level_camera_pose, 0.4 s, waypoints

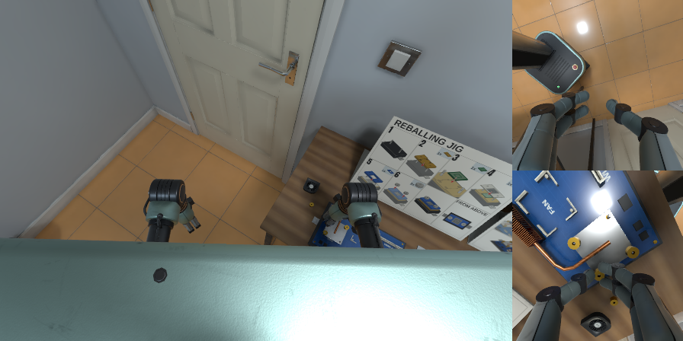R 270 823 212, 1 100 0, -91 1 -42, 4, tips 0 -12 145, 12 9 146, -12 9 146. L -224 790 199, -3 100 -3, -62 1 78, 24, tips 0 21 145, 12 -20 147, -12 -20 146. Base. Camera 872, 0 90 44, 100 0 0
R567706303501600500409501458004t500500500i500500500m500500500 L444697300497600497438501578024t500500500i500500500m500500500 B500500500

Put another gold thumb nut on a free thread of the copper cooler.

R567706303500600500412500547000t500508496i500494497m500493497
